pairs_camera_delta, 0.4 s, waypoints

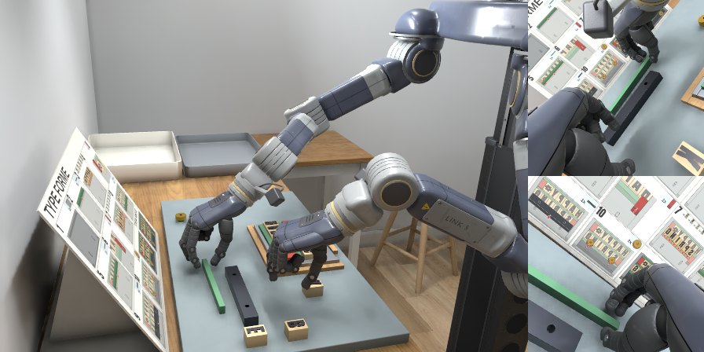R -113 162 925, -16 94 30, -94 -5 -34, 20, tips 15 30 124, 24 64 125, 7 64 125, -10 41 66, -21 39 59. L 44 169 792, -16 92 37, 97 21 -10, 24, tips 15 -20 124, 15 -74 126, 7 -44 74, -10 -40 66, -22 -39 59. Base. Camera 518, 3 -94 -35

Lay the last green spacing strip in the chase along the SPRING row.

R: position x=+0 y=+2 z=+1 rotation rx=+0.0 ry=+0.0 rz=+0.0 grip=-6 thumb thumb_x=+0 thumb_y=+5 thumb_z=+0 index index_x=+0 index_y=-6 index_z=+1 middle middle_x=+0 middle_y=-5 middle_z=+0 ring ring_x=+0 ring_y=+0 ring_z=+1 little little_x=+0 little_y=+0 little_z=+0 | L: position x=+0 y=+0 z=+0 grip=-2 thumb thumb_x=+0 thumb_y=-2 thumb_z=+0 index index_x=+0 index_y=+3 index_z=+0 middle middle_x=+0 middle_y=+0 middle_z=-1 ring ring_x=+0 ring_y=+0 ring_z=+0 little little_x=+0 little_y=+0 little_z=-1 | base forward=+0 left=+0 turn_left=+0.0
